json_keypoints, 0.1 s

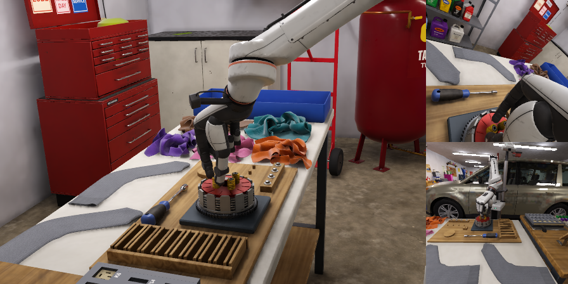R 637 171 118, 1 -1 -100, 91 -42 2, 9, tips 21 45 177, 22 89 179, 9 61 104, -14 57 92, -31 56 80. Base. Camera 11 933 506, 61 -74 -30, -78 -63 -4
{"arm": {"points": [635.6, 172.7, 237.8, 624.2, 177.4, 117.6, 650.2, 165.3, 118.0], "thumb": [20.7, 45.0, 176.7], "index": [22.0, 88.7, 178.5], "middle": [8.9, 61.2, 103.5], "ring": [-13.9, 57.1, 92.2], "little": [-30.8, 56.3, 80.3]}, "base": [0.0, 0.0, 0.000]}

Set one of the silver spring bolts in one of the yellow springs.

{"arm": {"points": [636.2, 172.7, 252.8, 624.6, 177.5, 132.5, 650.8, 165.2, 133.0], "thumb": [20.1, 44.6, 176.8], "index": [21.8, 88.5, 178.5], "middle": [8.9, 61.5, 105.3], "ring": [-13.9, 57.0, 93.4], "little": [-30.8, 56.3, 82.3]}, "base": [0.0, -0.1, 0.000]}
